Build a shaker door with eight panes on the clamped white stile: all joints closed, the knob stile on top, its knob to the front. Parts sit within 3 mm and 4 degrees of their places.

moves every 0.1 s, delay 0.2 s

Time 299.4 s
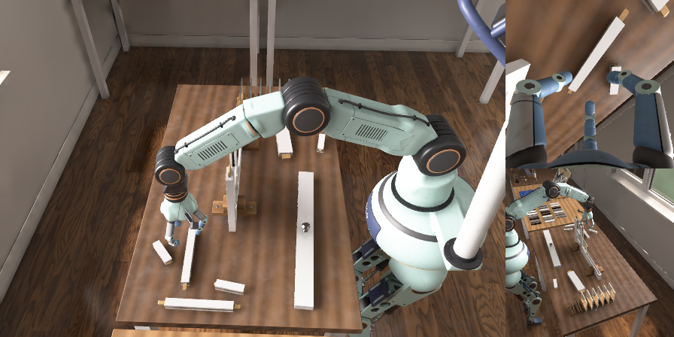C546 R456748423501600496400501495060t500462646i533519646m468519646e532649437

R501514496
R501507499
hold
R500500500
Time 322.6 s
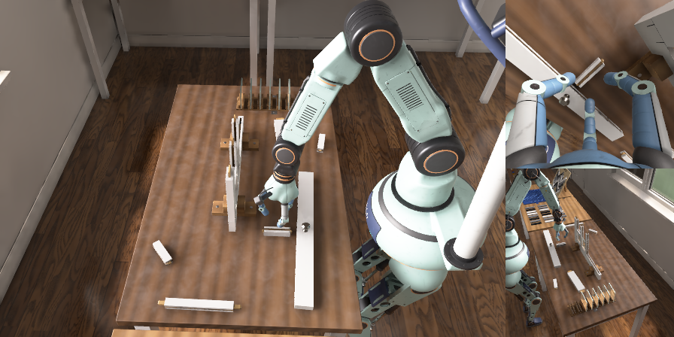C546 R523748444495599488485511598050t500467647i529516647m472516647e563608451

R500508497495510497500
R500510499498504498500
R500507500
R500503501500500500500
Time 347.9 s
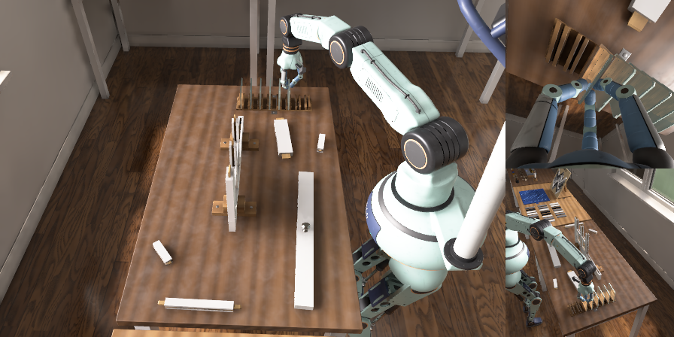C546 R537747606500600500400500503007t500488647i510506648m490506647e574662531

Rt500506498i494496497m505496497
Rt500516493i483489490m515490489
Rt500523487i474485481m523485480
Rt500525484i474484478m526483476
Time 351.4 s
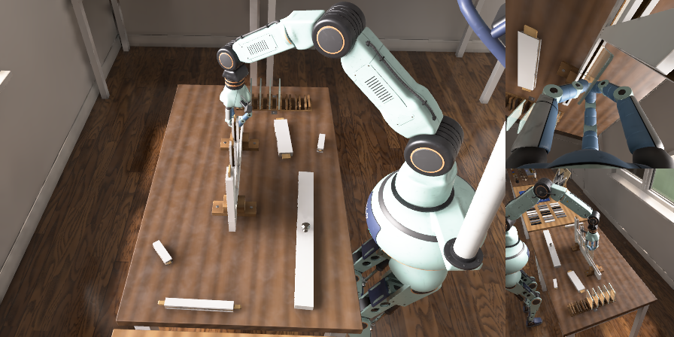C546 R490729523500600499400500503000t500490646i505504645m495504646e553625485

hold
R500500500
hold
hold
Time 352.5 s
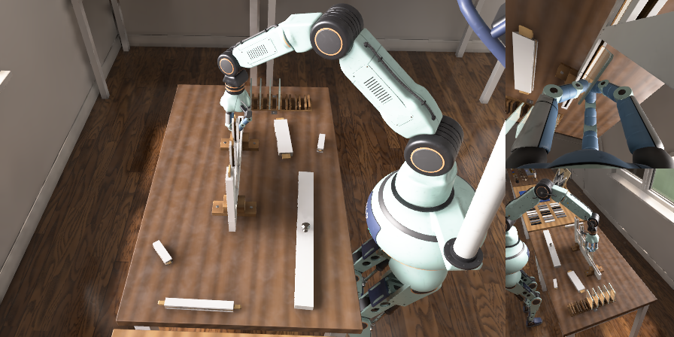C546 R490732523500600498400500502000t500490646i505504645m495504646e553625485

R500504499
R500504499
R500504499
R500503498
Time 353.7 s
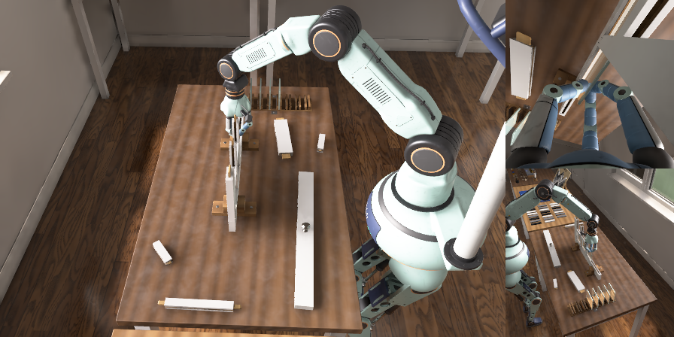C546 R490735520500600496400501502000t500490646i505505645m495504646e552626485

Rt500512494i486491491m514491491
Rt500499500i499500500m501500500
Rt500498500i502501500m498501500
Rt500496500i503502500m497502500
Rt500491500i509505500m490505500
Rt500480499i520510501m480511500
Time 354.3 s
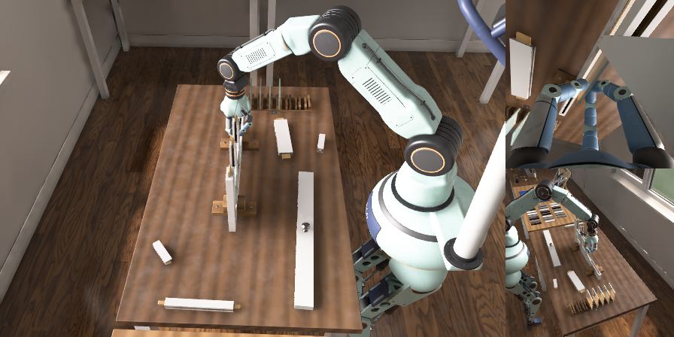C546 R490734520500600496400501502005t500487647i507506646m493506646e552626485

Rt500478500i523512501m477512501
Rm482509500
Ri510505500
hold
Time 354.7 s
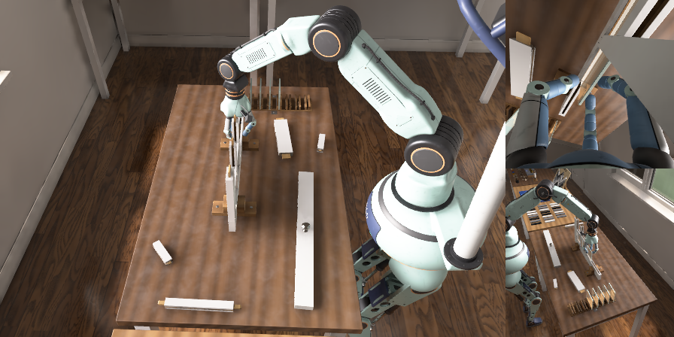C546 R490735520500600496400501502047t500466647i526516647m474516647e552626485

hold
hold
hold
hold
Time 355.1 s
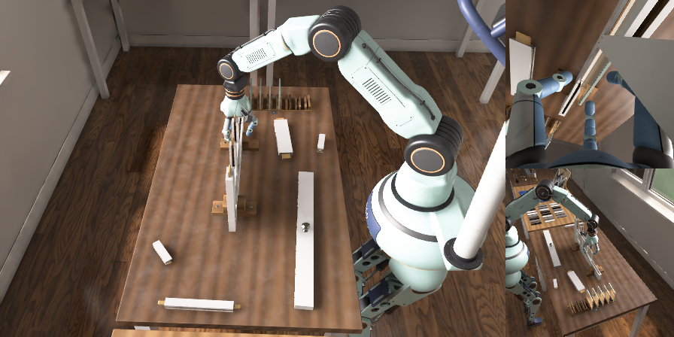C546 R490735520500600496400501502060t500462647i533519647m467519646e552626485

hold
hold
R500498500
R500494500
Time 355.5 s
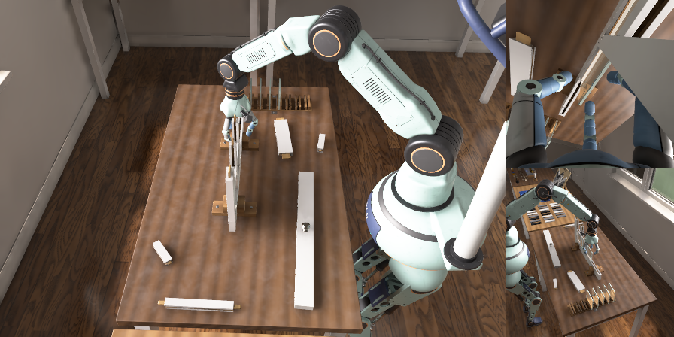C546 R490735520500600496400501502060t500462647i533519647m467519646e552626485

R500488500
R500482500
R497479500500497500500
R491479499501490499500
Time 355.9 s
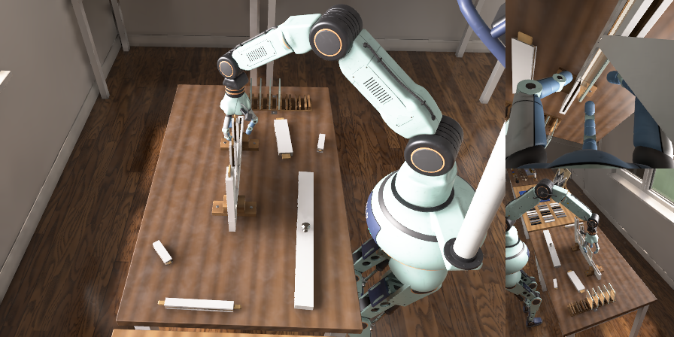C546 R490731520500600496400500502060t500462647i533519647m467519646e553624484

R485481495502483499500
R480484491502476499500
R478486486502471498500
R478490484502470498500
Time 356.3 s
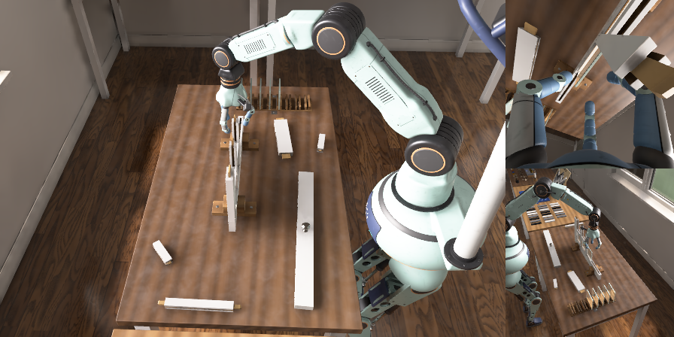C546 R485722519502600498401501483060t500462647i533519647m467519646e552624482

R479492481502470498500
R482494479502470497500
R482494473501469496500
R482495465501470495500
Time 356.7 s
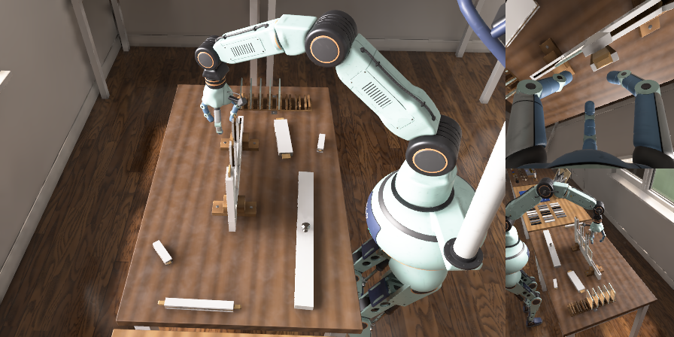C546 R476718511505600503419506442060t500462647i533519647m467519646e547627477

R483497456501472495500
R486498448500477494500
R489499443500482494500
R492501440500486494500
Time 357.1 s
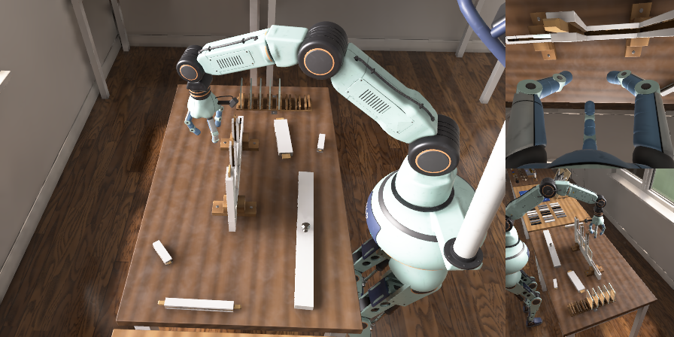C546 R469716495510599508452512413060t500462647i533519647m467519646e542630467

R494502439500490495500
R496504440500493496500
R498505441500494497500
R500508440500495498500
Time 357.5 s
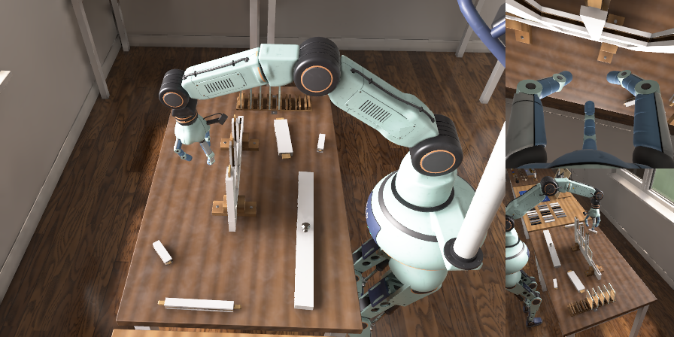C546 R466716469516598511471516405060t500462647i533519647m467519646e539633455

R502510441499496499500
R502511442499496499500
R503513442498496500500
R504517443498496502500
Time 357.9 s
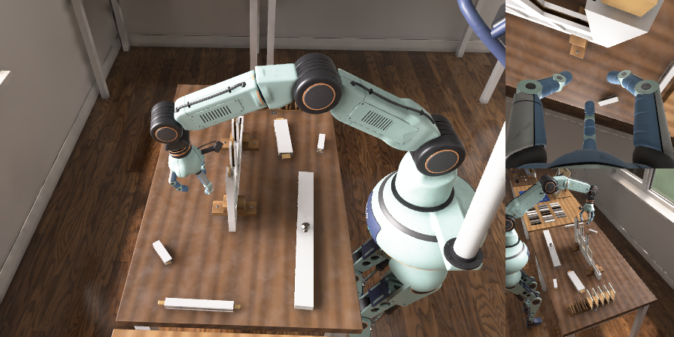C546 R467720443518598513479516404060t500462647i533519647m467519646e538636442

R504520444497496503500
R505522446496495503500
R505525447496495503500
R505527448496495504500
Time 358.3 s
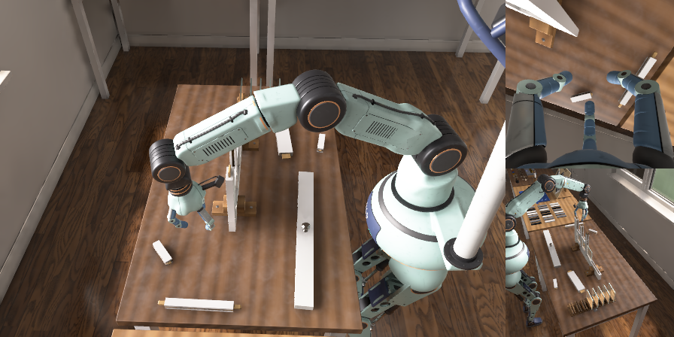C546 R469727418515598511485513402060t500462647i533519647m467519646e538638431

R506530449495495505500
R507533452494495506500
R506534458495496506500
R505534468496497506500
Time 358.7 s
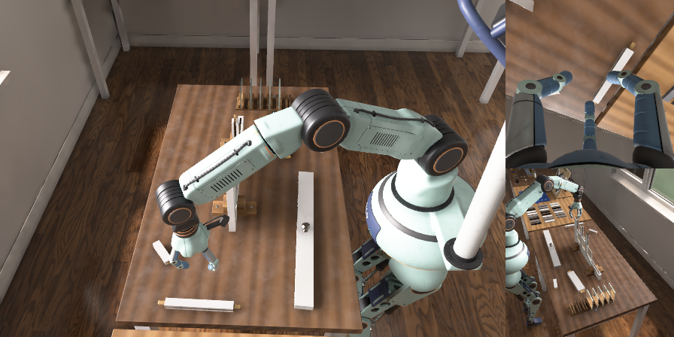C546 R471740395508599506492506400060t500462647i533519647m467519646e539643420

R503530480496498505500
R501524490
R500515497499500502500
hold
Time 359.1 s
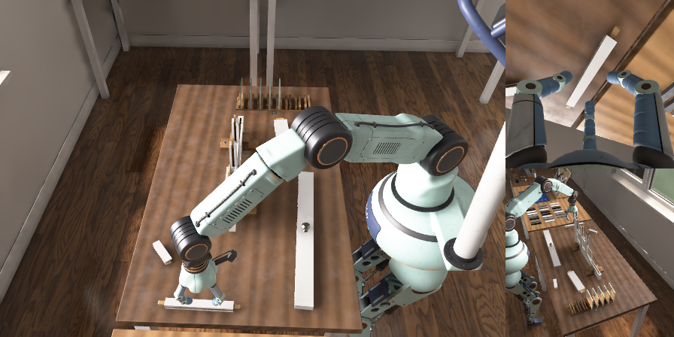C546 R473754383501600500496500400060t500462647i533519647m467519646e539648416

hold
hold
hold
hold
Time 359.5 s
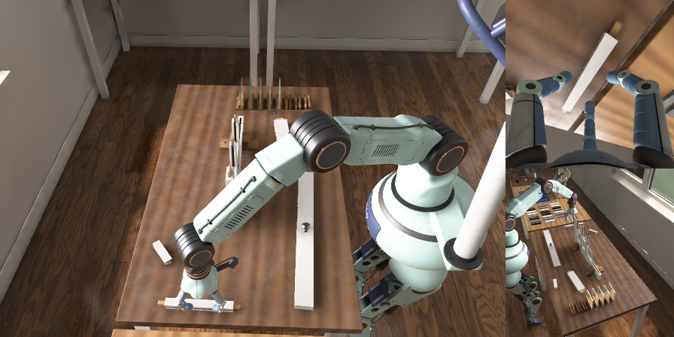C546 R473756382500600500496500400060t500462647i533519647m467519646e539648415

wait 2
R500508500500500499500
R500515500
R500518500
R500517500
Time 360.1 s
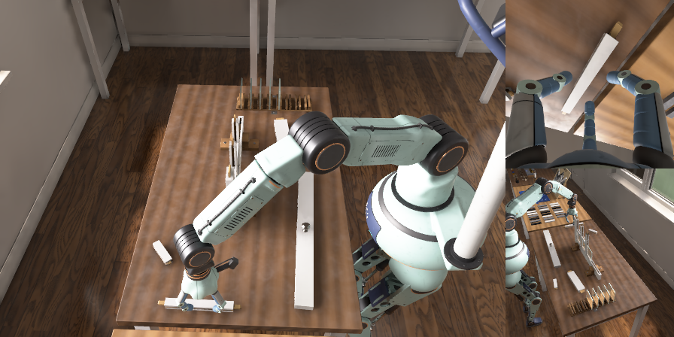C546 R473760382501600500496500400060t500462647i533519647m467519646e538651415

R500514500
R500510500
hold
hold
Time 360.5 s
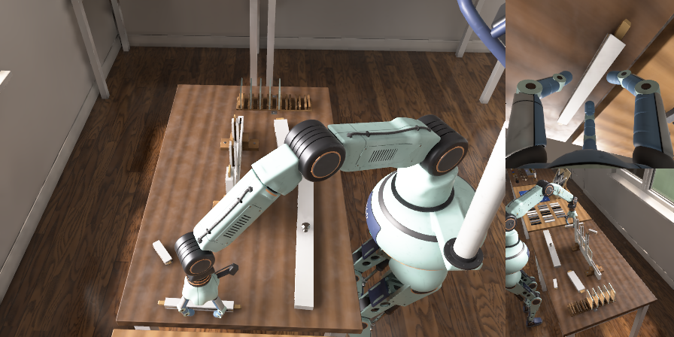C546 R473766382501600500496500400060t500462647i533519647m467519646e536655414

hold
hold
Rt500511500i492495500m508495500
Rt500512501i493496502m507496502
Rt500512500i493496501m507496501
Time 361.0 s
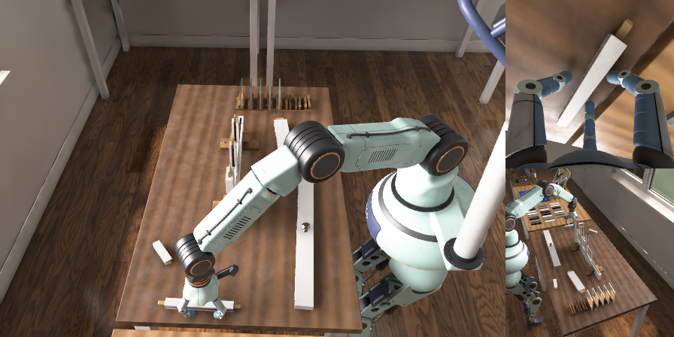C546 R473766382500600500496500400056t500464647i531518647m468518646e536655414

Rt500511499i492495500m508496500
Ri490494499m509495499
Rm508495499
Rt500505500i490494498m509494499
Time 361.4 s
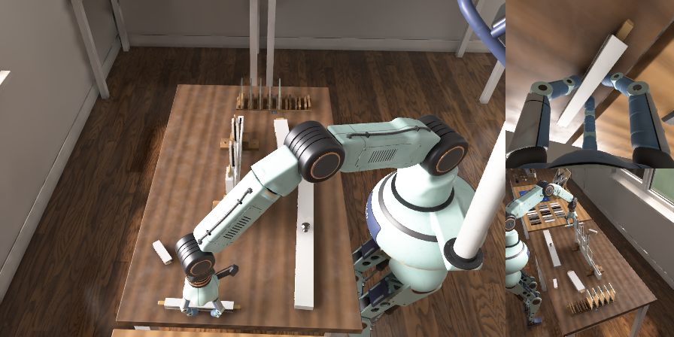C546 R473766382500600500496500400032t500478647i522513648m478513647e536655414

Rt500508499i489493496m509493498
Rt500511498i489491495m509492497
Rt500513495i491491494m509491495
Rt500515493i495490495m507490495
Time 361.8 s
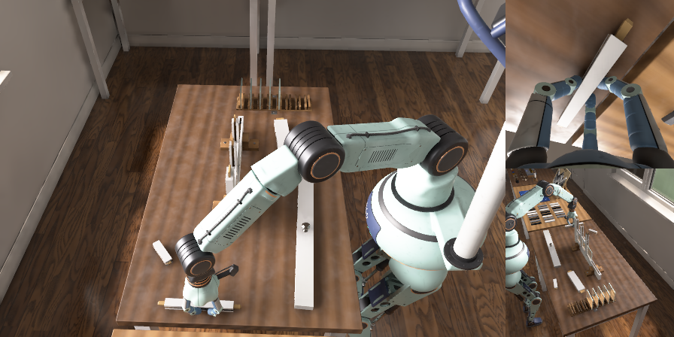C546 R473766382500600500496500400022t500478649i514510647m485511647e536655414

Rt500516491i499490496m504490495
R500499500
R500490500
R500479501500501500500
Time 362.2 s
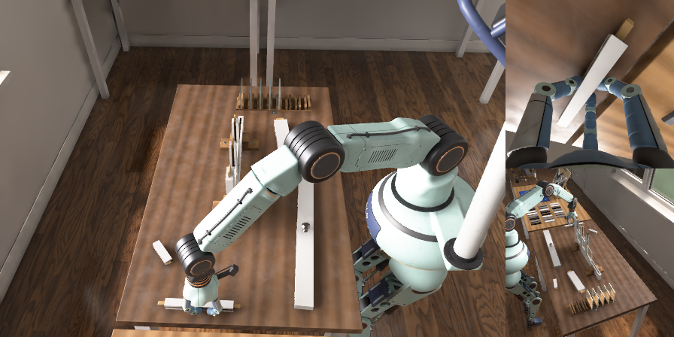C546 R473765382501600500496500400021t500479647i514510646m486510646e536655414

R499470504500505502500
R498463509500510505500
R498454516500515508500
R499448522500519511500
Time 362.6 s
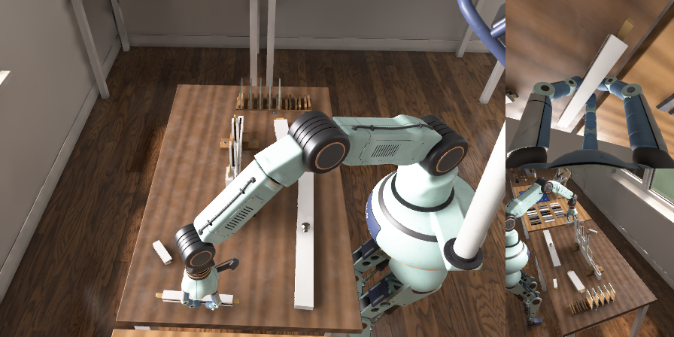C546 R473754384497600500488499401021t500479647i514510646m486511646e540645417

R498447528499520512500
R497448532498520512500
R498451536497520512500
R499453538496520512500
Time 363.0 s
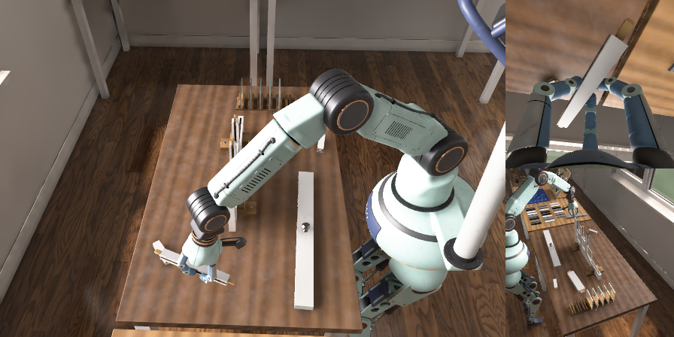C546 R471731396479598501461492408021t500479647i514510646m486511646e550624425

R499454541495520512500
R499457543494520513500
R500460545494520514500
R501462547493520514500
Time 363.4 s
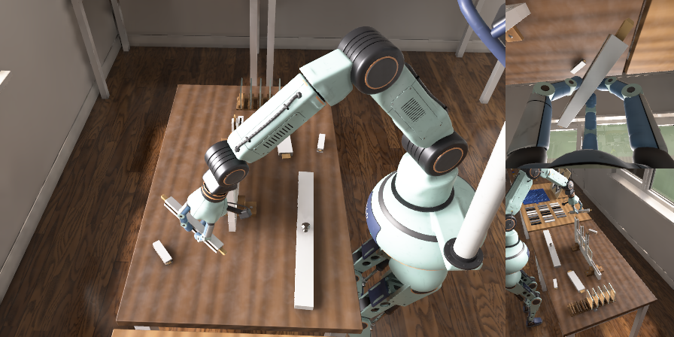C546 R470711414461592502438476425021t500479647i514510646m486511646e564608436

R503465549491520514500
R504468551489521515500
R506473553488521515500
R508478556486521515500
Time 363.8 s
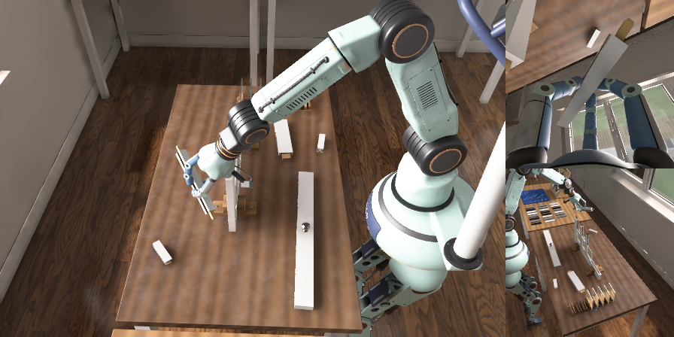C546 R471694438441581504426449456021t500479647i514510646m486511646e578599446

R510482558485520514500
R511486558484520514500
R511489557484520514500
R510491557484519514500
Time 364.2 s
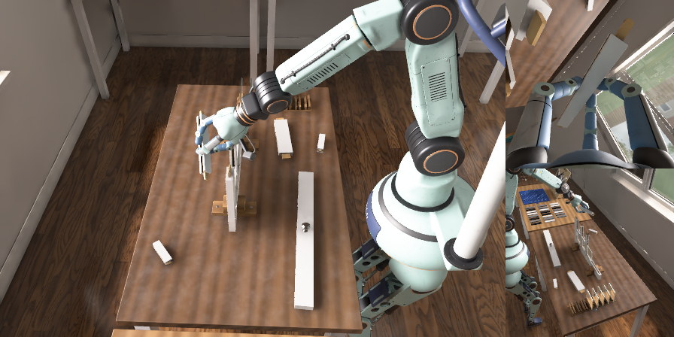C546 R474687460428569506431429489021t500479647i514510646m486511646e589594452

R511492559483518514500
R512494559482518514500
R513498558481518514500
R514501556479517514500
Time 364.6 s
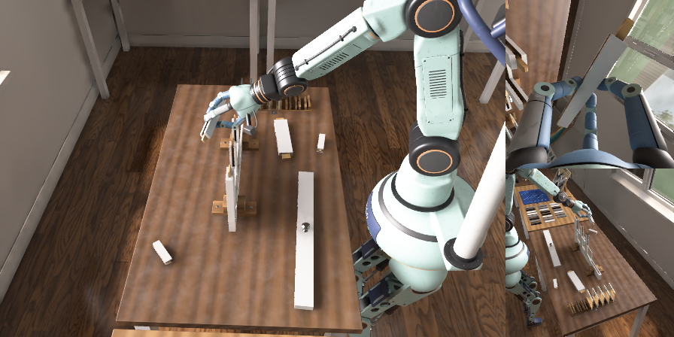C546 R478684484417555510449418526021t500479647i514510645m486510646e592593456

R514504552477515514500
R513508549477514514500
R513512546476512514500
R513515542475510513500
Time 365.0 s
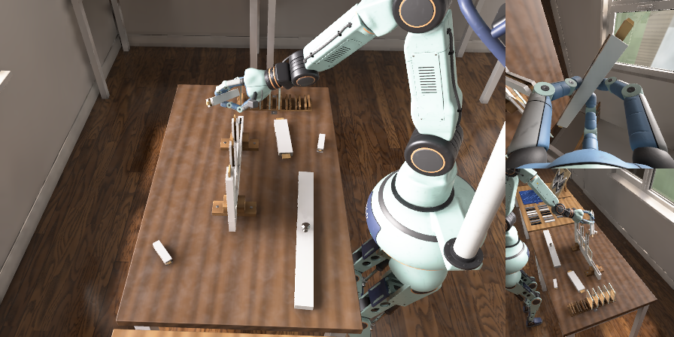C546 R484686510409540514479429567021t500479647i514510645m486511646e587596465

R513519539474508513500
R512524536474506514500
R510531532474504515500
R509536528475502515500
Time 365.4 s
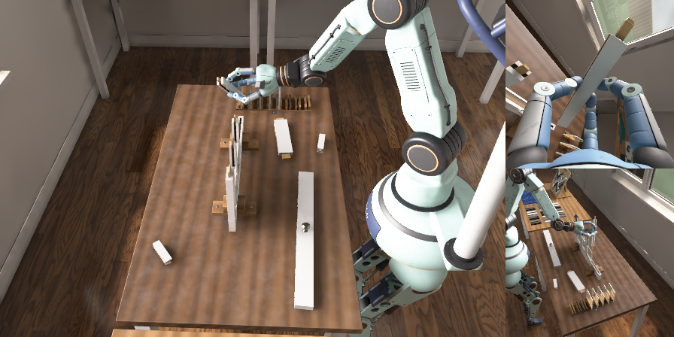C546 R489693525405528511496455589021t500479647i514510645m486510646e579604481

R507538521476499515500
R505539515477497515500
R504535510480496514500
R503529505484496512500
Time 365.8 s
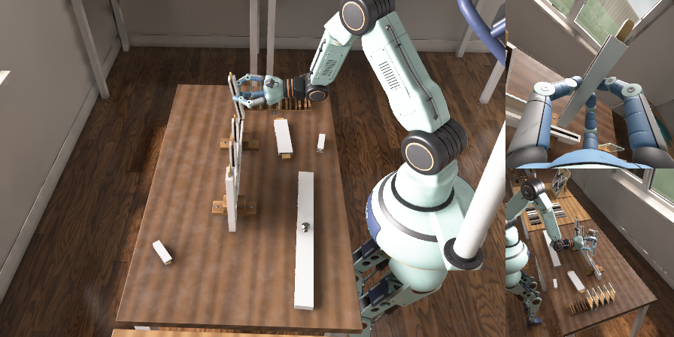C546 R491709534400509503502491600021t500479647i514510645m486510646e569623504

R502524502490497507500
R501518500
R501510499
hold
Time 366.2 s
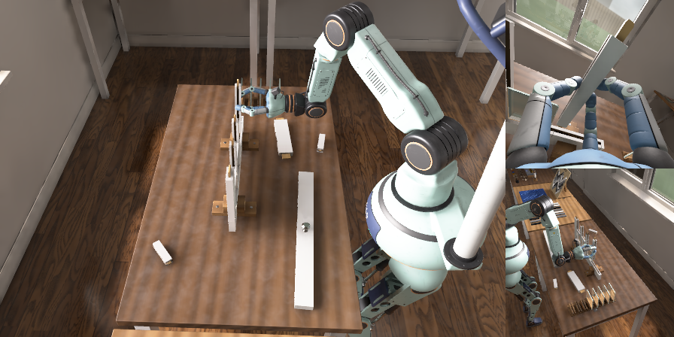C546 R492719536400498497497507600021t500479647i514510645m486510646e565638514

hold
hold
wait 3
R499500499501501500500
R499501497501503499500
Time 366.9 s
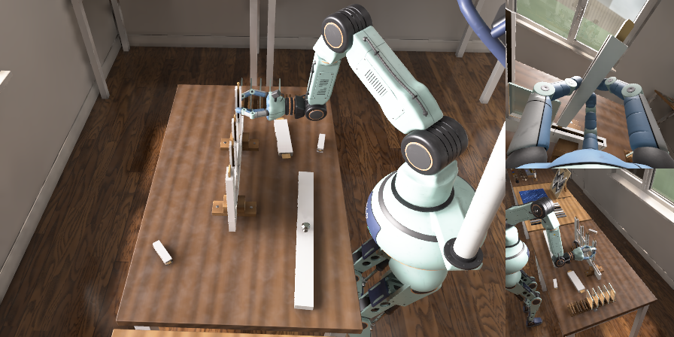C546 R492720536400499498498507600021t500479647i514510645m486510646e565638514

R499502495501503498500
R499502494
R499501494
R500501495501500500500
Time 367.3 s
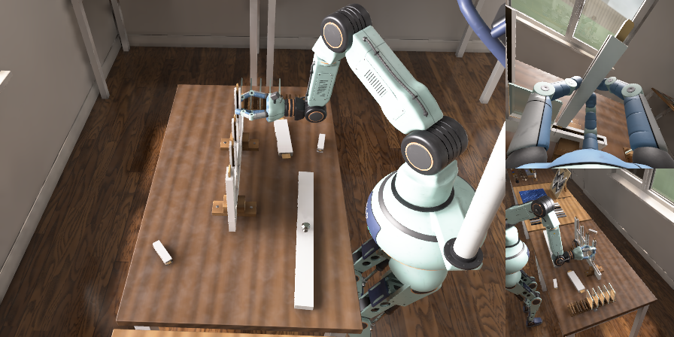C546 R492720534400500501501505600021t500479647i514510645m486510646e564637512

R500501495502500500500
R500502495503500500500
R500502495503500500500
R500501495503500500500
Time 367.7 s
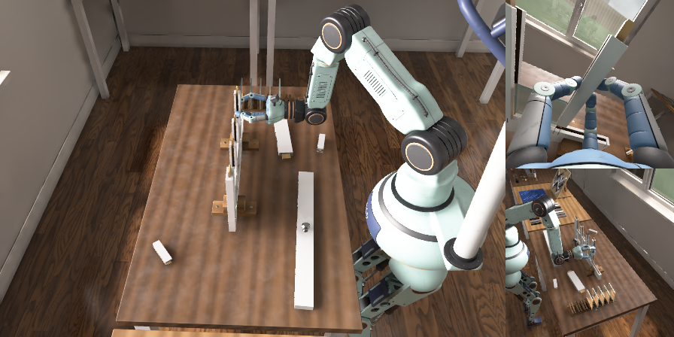C546 R492721532400500501501502600021t500479647i514510645m486510646e563637512

R499502497
R499503499
R500505501
R500505501
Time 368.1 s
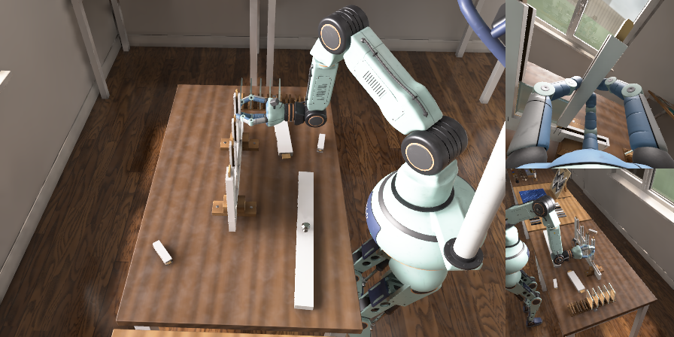C546 R492722530400500501501500600021t500479647i514510645m486510646e562638511

R500505500
R500505500
R500505500
R500505500
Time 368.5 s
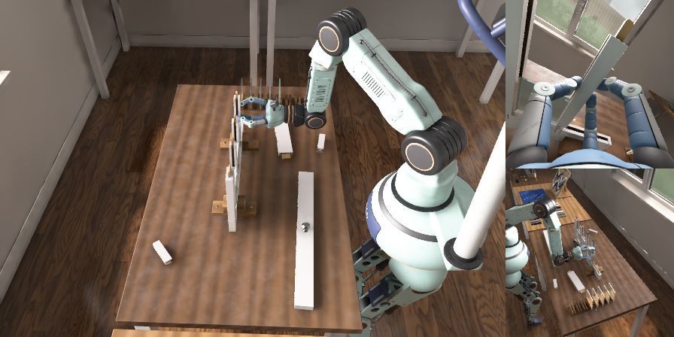C546 R492724531400500501501500600021t500479647i514510645m486510646e561640512

R500506500
R500506500
R500504500
hold
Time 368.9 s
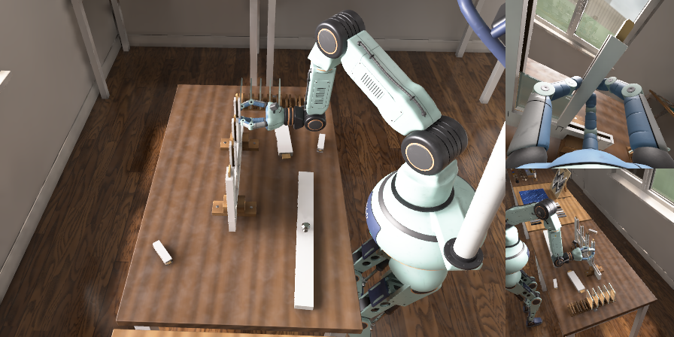C546 R492727531400500501501500600021t500479647i514510646m486510646e561642513

hold
Rt500488500i506504499m494504499
Rt500491498
Rt500493497i506504499m494503499
Rt500487499i508504500m492504500
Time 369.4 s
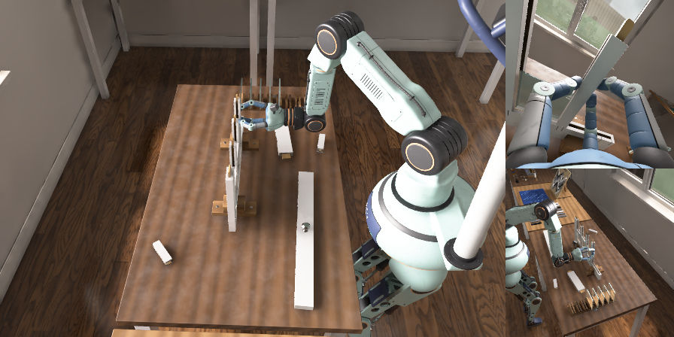C546 R492727531400500501501500600026t500475646i516511645m485511645e561643513

Rt500488501i511505501m489505501
Rt500492502i512505502m488505502
Ri510504502m489505502
Rm493503501
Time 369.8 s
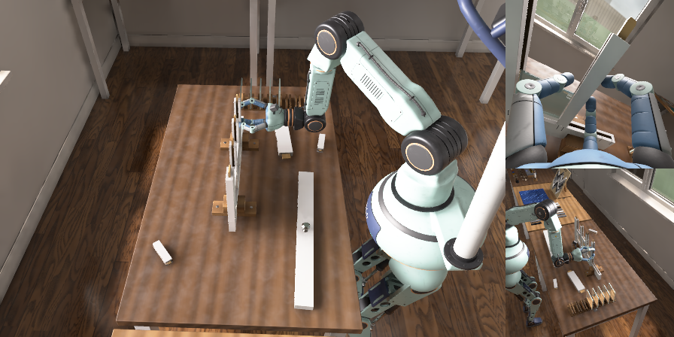C546 R492727531400500501501500600051t500461646i526517645m475516645e561643513

hold
hold
hold
hold
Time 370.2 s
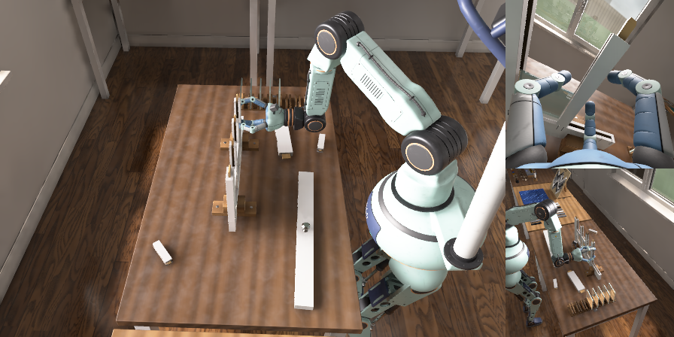C546 R492727531400500501501500600062t500460646i534519647m467520646e561643513

hold
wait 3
R506500500t500501500i498499500m501498500
R512500501t500505499i493496499m506496499
R518500501t500502500i497498500m502498500
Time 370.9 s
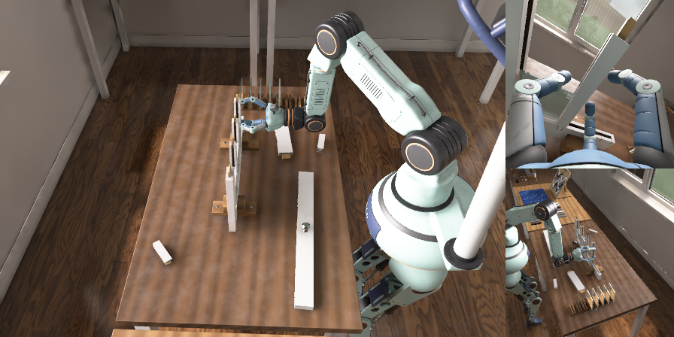C546 R493727531400500501501500600062t500460646i534519647m466520646e561643514

R522499500499500499500i501501500m500500501
R520494500496503495500
R515487499492506491500m498501500
R512475494488509487500
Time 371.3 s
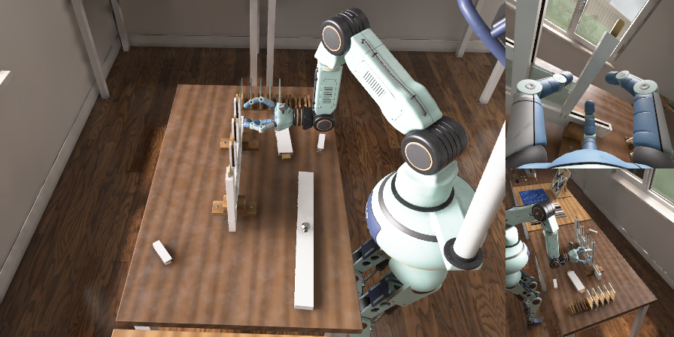C546 R502725531400506504505504600059t500463646i532519646m468519647e566639515

R509461489487512484500
R502451483491512486500
R494445479497509488500
R484445473504504488500
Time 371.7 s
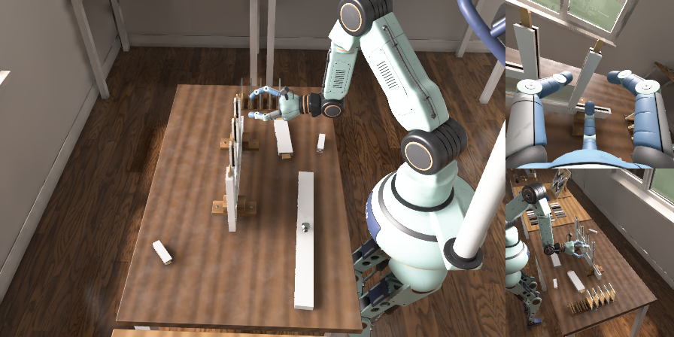C546 R505712527405525516521516597060t500463646i533519646m467519646e574613495

R475450468511499488500
R467461463517493485500
R461472459520489482500
R458483457518488481500
